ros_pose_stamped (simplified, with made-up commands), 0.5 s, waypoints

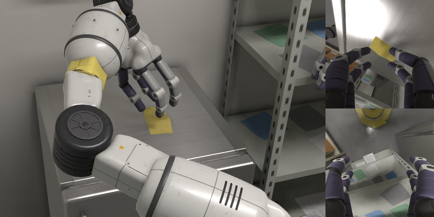R 571 0 1031, 0 0 -100, 17 99 0, 202, tips 29 -117 235, 29 116 235, -29 116 235, -29 -116 235. L 663 581 925, -9 -36 -93, 80 53 -28, 62, tips 29 44 234, 29 -44 234, -29 -44 234, -29 44 234. Camera -634 766 1768, 82 -13 -55, -14 -99 3
right_pose: {position: {x: 0.5712, y: -0.0001, z: 1.0313}, orientation: {x: -0.084, y: -0.996, z: 0.001, w: 0.000}}
right_gripper: {position: 0.2017}
right_thumb: {thumb_x: 0.0295, thumb_y: -0.1166, thumb_z: 0.2346}
right_index: {index_x: 0.0295, index_y: 0.1164, index_z: 0.2347}
right_middle: {middle_x: -0.0295, middle_y: 0.1164, middle_z: 0.2347}
right_ring: {ring_x: -0.0295, ring_y: -0.1164, ring_z: 0.2347}
left_pose: {position: {x: 0.6628, y: 0.5815, z: 0.9250}, orientation: {x: 0.450, y: 0.873, z: -0.185, w: 0.043}}
left_gripper: {position: 0.0619}
left_thumb: {thumb_x: 0.0293, thumb_y: 0.0437, thumb_z: 0.2344}
left_index: {index_x: 0.0295, index_y: -0.0438, index_z: 0.2345}
left_middle: {middle_x: -0.0295, middle_y: -0.0443, middle_z: 0.2345}
left_ring: {ring_x: -0.0295, ring_y: 0.0439, ring_z: 0.2343}

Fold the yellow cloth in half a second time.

right_pose: {position: {x: 0.5713, y: -0.0001, z: 1.0310}, orientation: {x: -0.084, y: -0.996, z: 0.000, w: 0.000}}
left_pose: {position: {x: 0.6659, y: 0.5368, z: 0.9343}, orientation: {x: 0.681, y: 0.731, z: -0.038, w: 0.031}}
left_gripper: {position: 0.0623}
left_index: {index_x: 0.0295, index_y: -0.0435, index_z: 0.2344}
left_middle: {middle_x: -0.0295, middle_y: -0.0449, middle_z: 0.2347}
left_ring: {ring_x: -0.0295, ring_y: 0.0448, ring_z: 0.2345}
